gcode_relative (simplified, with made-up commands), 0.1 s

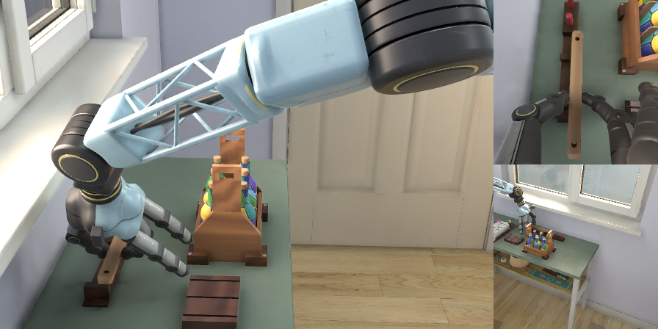R 868 -24 72, 6 -47 -88, -100 -2 -6, 16, tips 0 -21 175, 30 114 166, 0 18 177, -30 113 166. Base. Camera 605 906 670, 5 -90 -42, -100 -5 1

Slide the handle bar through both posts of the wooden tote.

G91 G1 X-15.1 Y8.8 Z10.5 A0.1 B0.2 C0.1 S0.8
M100 (index) 0.0 -2.4 1.2
M100 (ring) 0.0 -1.3 0.4
